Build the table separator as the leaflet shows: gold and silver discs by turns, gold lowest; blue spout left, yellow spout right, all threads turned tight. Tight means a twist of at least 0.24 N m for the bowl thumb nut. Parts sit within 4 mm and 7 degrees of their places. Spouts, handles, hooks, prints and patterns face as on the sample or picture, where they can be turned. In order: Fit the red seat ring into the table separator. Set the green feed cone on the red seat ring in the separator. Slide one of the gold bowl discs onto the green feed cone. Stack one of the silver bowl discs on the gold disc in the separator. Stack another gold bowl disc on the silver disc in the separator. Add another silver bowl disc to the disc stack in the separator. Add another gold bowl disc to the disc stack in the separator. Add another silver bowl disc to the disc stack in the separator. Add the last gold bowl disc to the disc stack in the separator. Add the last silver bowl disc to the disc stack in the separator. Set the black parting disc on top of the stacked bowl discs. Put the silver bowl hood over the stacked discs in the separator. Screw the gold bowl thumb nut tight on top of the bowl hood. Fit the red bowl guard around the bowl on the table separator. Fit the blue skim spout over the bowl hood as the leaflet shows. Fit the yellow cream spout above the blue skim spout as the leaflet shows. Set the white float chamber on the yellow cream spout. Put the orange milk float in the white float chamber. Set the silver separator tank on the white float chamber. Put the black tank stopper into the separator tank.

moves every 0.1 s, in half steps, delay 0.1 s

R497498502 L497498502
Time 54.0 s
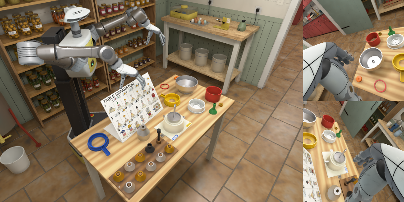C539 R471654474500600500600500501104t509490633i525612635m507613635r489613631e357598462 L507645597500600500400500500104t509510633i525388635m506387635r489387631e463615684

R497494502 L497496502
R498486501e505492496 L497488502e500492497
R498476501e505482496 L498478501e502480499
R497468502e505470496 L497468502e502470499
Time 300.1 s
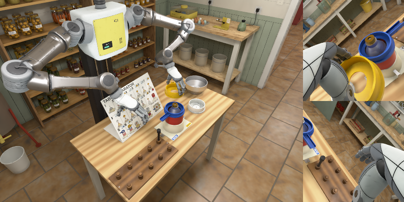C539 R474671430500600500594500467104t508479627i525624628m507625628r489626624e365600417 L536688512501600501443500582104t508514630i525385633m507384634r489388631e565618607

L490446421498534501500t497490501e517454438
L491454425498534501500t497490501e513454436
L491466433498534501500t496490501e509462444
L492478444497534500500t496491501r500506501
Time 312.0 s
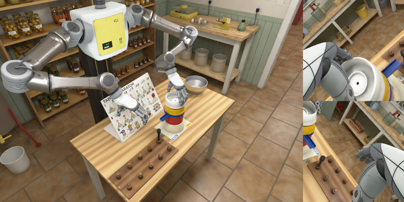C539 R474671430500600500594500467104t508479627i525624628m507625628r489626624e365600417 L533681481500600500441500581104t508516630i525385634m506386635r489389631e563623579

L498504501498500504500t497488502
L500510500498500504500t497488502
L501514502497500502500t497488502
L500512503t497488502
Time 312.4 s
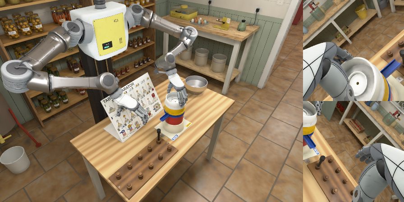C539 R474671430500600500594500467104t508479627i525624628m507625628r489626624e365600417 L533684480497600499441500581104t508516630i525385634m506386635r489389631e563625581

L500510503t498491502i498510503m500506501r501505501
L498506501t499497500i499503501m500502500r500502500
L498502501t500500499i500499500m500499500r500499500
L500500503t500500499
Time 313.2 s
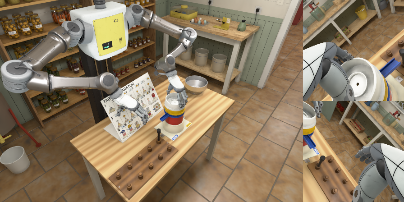C539 R473671430500600500594500467104t508479627i525624628m507625628r489626624e365600417 L533686480497600498441500581104t508519628i526384633m506384634r489387631e562627581

Lt499508497i499488491m500491494r500488493
Lt499504499i500492494
L500496503t500499500i500497498
L500488503
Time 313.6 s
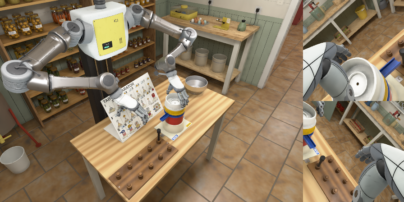C539 R474671430500600500594500467104t508479627i525624628m507625628r489626624e365600417 L533686480497600498441500581104t507524626i525373626m506375628r489375624e562627581

L500480503
L500466503
L498456504
L498460501e508472494
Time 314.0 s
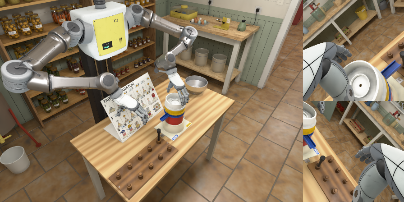C539 R474671430500600500594500467104t508479627i525624628m507625628r489626624e365600417 L533679481497600498441500581104t507522626i525375627m506375628r489375624e563623581

L500474503e506476495
L500486503
hold
hold
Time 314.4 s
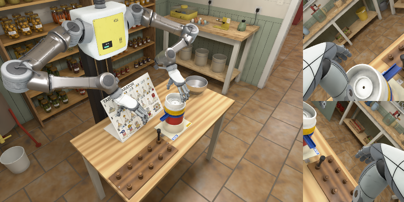C539 R474671430500600500594500467104t508479627i525624628m507625628r489626624e365600417 L533676480497600498441500581104t507522626i525375627m506375628r489375624e564620580

hold
Lt500499500
Lt500497502i500504503m500502502r500509503
Lt501493504i501508506m500506504r499545501
Lt501490506i501513507m500510506r499575475
Lt501491505i501509505m500510506r500565453
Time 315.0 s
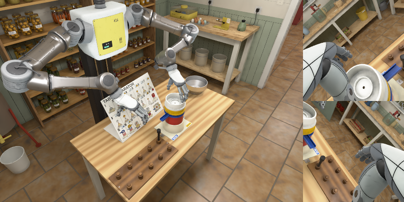C539 R473671430500600500594500467104t508479627i525624628m507625628r489626624e365600417 L533676480497600498441500581104t508516630i526382633m506380632r488422623e564620580

Li500505502r501535450
Lr501509471
Lr501502489
Lr500500496
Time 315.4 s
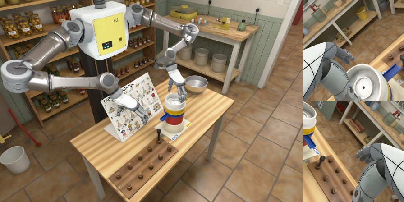C539 R473671430500600500594500467104t508479627i525624628m507625628r489626624e365600417 L533676480497600498441500581104t509510633i526387635m506387636r489457573e564620580

L500494503500498500500t501494501i500506501m500504500
L501488504500494500500t501491501i500509501m500507500
L501482512500488500500t502489501i500511501m500510500
L502478523500478500500t502490500i500510500m501511500
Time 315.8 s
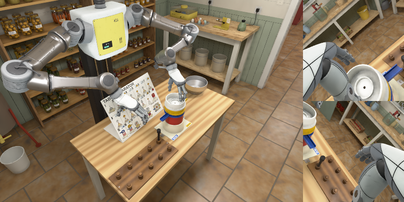C539 R474671430500600500594500467104t508479627i525624628m507625628r489626624e365600417 L534674481497600498437500578090t510501634i526397636m506394636r489457571e564620580

L506482543500470500500t502490500i500510500m501511500
L512494568500468500500t502490500i500509500m500511500
L514510588502468499500t502490500i500509500m500511500
L517524599502470499500t502490500i500510500m500511500e501514566
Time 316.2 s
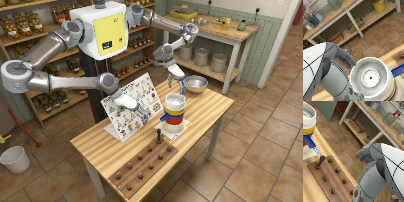C539 R473671429500600500594500467104t508479627i525624628m507625628r489626624e365600417 L536672494498600498421500561065t512489634i526409636m507408636r489457571e564622587

L517532602502474499500t502491500i500510500m500511500e499510574
L515536600503476500500t502491500i500510500m500511500e495512578
L516538597503474500500t501491500i500510499m500511499e491514576
L516540597502470499500t501491500m500511499e488514575
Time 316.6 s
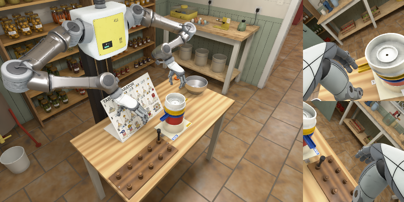C539 R474671430500600500594500467104t508479627i525624628m507625628r489626624e365600417 L539680516498600498411499545040t514478634i526422636m507422635r489457571e563625605

L516540597502470499500t501492500i500506500m500505500e485512575
L516540597503470500500t500497500i500504500m500504500e482508574
L516540597503470500500t501497500i500504500e481502573
L516540597502470499500t500497499i500502499m500503499e479498574
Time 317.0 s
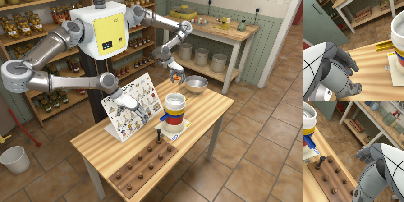C539 R474671430500600500594500467104t508479627i525624628m507625628r489626624e365600417 L543689537498600498403499523027t515471634i526428635m507429635r489457571e559626622

L515540595500470500500t500499500i500501500m500501500e477494571
L515538595500470500500t500498500i500501500e476488566
L515538595502470499500t500493498i500503499m500503499r500500498
L515538595503470500500t500499500i499500500m500501500r501500500
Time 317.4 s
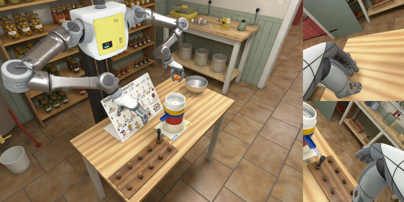C539 R474671430500600500594500467104t508479627i525624628m507625628r489626624e365600417 L546698557499600498400499500021t516468634i526430635m507430635r489457571e553624637

L517540596503470500500t500502501i500499501m500499501
L517540596502470499500r500500501e479474550
L515538595502470499500
L515538595502470499500
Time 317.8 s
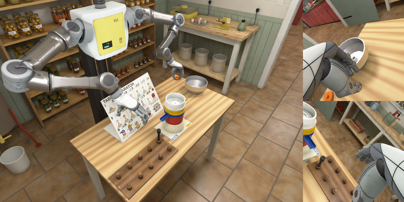C539 R474671430500600500594500467104t508479627i525624628m507625628r489626624e365600417 L550707578499600499403499478024t515469635i526429636m507430636r489457571e548618649

L515538595500470500500
L516536594500470500500
L516538597503470500500e487474527
L515538595503470500500e488478521
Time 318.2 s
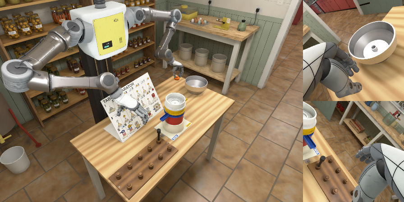C539 R474671430500600500594500467104t508479627i525624628m507625628r489626624e365600417 L553715599499600499410499456024t515470635i526429636m507430636r489457571e543613657

L515538595502470499500e488480521
L515538595502470499500
L514536591502472499500
L514532584502474499500
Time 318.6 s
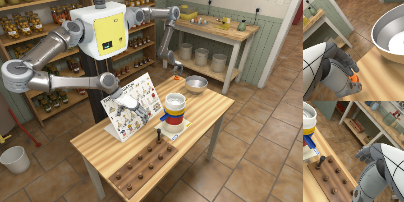C539 R474671430500600500594500467104t508479627i525624628m507625628r489626624e365601417 L557724620500600499422499437024t515470635i526429636m507430636r489457571e540609662

L510526569500478500500
L508516546500486500500e488502511
L503508525502492499500e488506511
Le494508505
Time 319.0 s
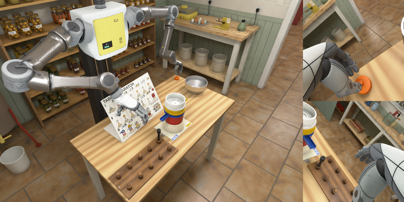C539 R474671430500600500594500467104t508479627i525624628m507625628r489626624e365600417 L559729631500600499430499428024t515470635i526429636m507430636r489457571e538609665

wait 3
L498498501
hold
L497498500
hold
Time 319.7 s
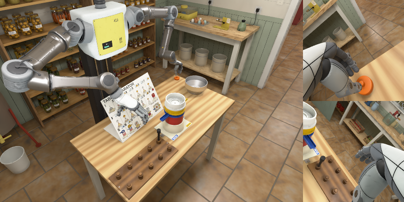C539 R474671430500600500594500467104t508479627i525624628m507625628r489626624e365600417 L559729631500600500430500428024t515470635i526429636m507430636r489457571e538609665

L497498500
hold
hold
L498506501
L497514502e491520504
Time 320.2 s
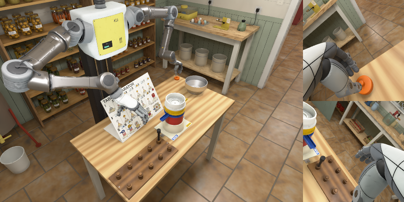C539 R474671430500600500594500467104t508479627i525624628m507625628r489626624e365600417 L559729631500600500430500428024t515470635i526429636m507430636r489457571e537610665

L496522501501500502500e483534507
L494528502e478538511
L496524501e483532507
L497516500t501496500i500503500m500503500e486524505
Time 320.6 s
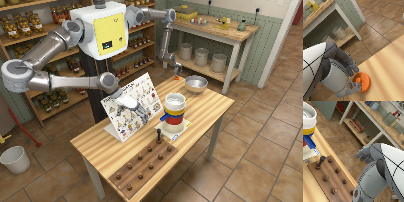C539 R474671430500600500594500467104t508479627i525624628m507625628r489626624e365601417 L558735631499600500430500428024t515470635i526429636m507430636r489457571e534616667

L498508501t501493500i500507500m500506500e489514505
L498502501e491510504
Lt501494500i500507500m500506500
Lt501495500i500507500m500506500
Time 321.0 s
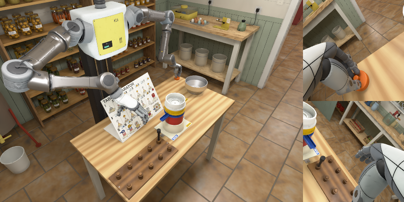C539 R474671430500600500594500467104t508479627i525624628m507625628r489626624e365600417 L558736631499600500430500428011t516463635i526436636m507436636r489457571e532619667

Lt501495500i500507500m500506500
Lt500499499i500502499
Lt501494498i499504498m500502498r500500499
L498498501t501489496i499505497m499503497r500500497e492506506
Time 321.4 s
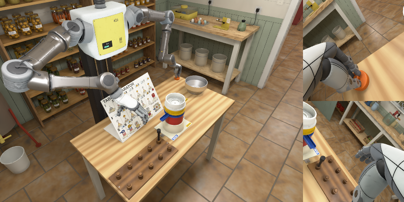C539 R474671430500600500594500467104t508479627i525624628m507625628r489626624e365600417 L558736631499600500430500428006t516462635i526440636m507440636r489457571e532619667

Lt501490497i499504499
Lt501491498i499504499r500500497
Lt501492498m500503499r500500497
Lt501492498i498506498r500500497
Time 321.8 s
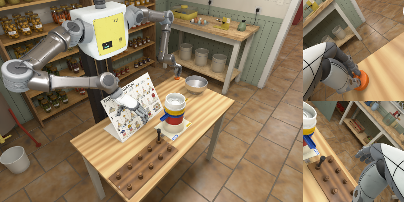C539 R474671430500600500594500467104t508479627i525624628m507625628r489626624e365601417 L558736631499600500430500428004t517460634i526439636m506440635r489457567e531619668

L497496500
L497486500t500492498r500499497e493494507
L500470500500504500500t500492497r500499497e489486513
L507446493499510498500t500491497r500499497
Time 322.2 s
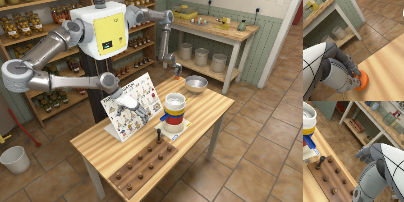C539 R474671430500600500594500467104t508479627i525624628m507625628r489626624e365600417 L558733631499600500430500429004t517460635i526439636m506440635r489456564e529617670

L517428483499518498500t500491497r500499498
L534422468500522500500t500492498r500499498
L550428454500522500500t500492498r500499498
L562438446500520500500t500491498r500499499
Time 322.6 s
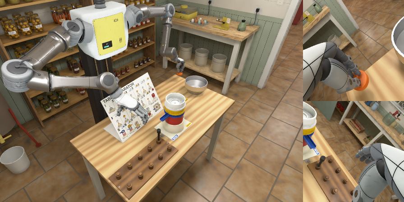C539 R474671430500600500594500467104t508479627i525624628m507625628r489626624e365600417 L566717624500600500420500440004t517460635i526439636m506440635r489455561e534604669

L568450441500518500500t500491497r500499499
L569458435500518500500t500491497
L566462430500520500500t500492497e527500473
L555464423499520498500t500492497e528508470
